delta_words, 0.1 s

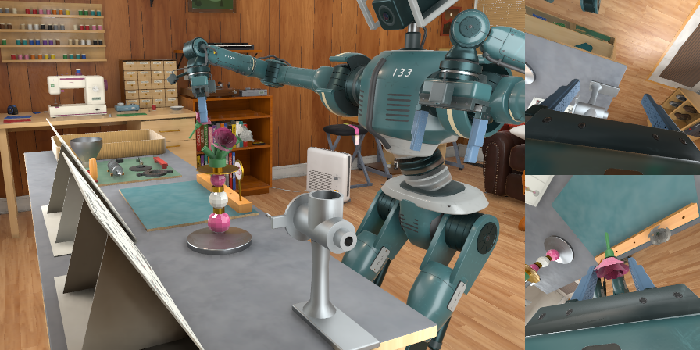R -175 211 1509, 11 97 -21, -7 22 97, 55. L 319 178 880, -17 98 -10, 51 0 -86, 110. Base. Camera 467, 0 25 97, 100 0 0

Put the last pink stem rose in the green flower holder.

R right 4 up 17 near 45 tipaway 3 ccw 23 tipleft 11 close 10 L right 0 B500500500
